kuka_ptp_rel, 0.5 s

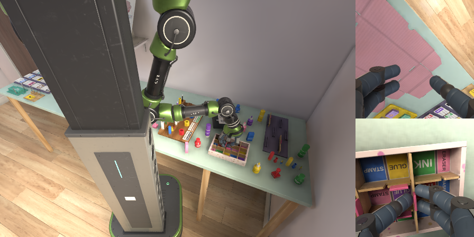R joints 90 -27 125 -14 -69 -154, 63 -467 44, 5 12 -99, 41 90 13, 2, tips 0 -10 145, 12 9 146, -12 9 146. L joints 18 -8 131 -50 -101 -108, 378 429 194, 17 22 -96, -28 94 17, 39, tips 0 29 145, 12 -27 146, -12 -27 146. Torso joints 651. Base. Camera -563 -229 792, 74 1 -67, 1 -100 -1

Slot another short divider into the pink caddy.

R: PTP_REL {A1 0.05, A2 -0.01, A3 0.02, A4 0.03, A5 0.01, A6 -0.05}
R: GRIP(11.7)
R: SET_thumb({thumb_x 0.0, thumb_y -3.3, thumb_z 1.4})
R: SET_index({index_x 0.0, index_y 3.6, index_z 0.9})
R: SET_middle({middle_x 0.0, middle_y 3.5, middle_z 0.8})
L: GRIP(39.2)
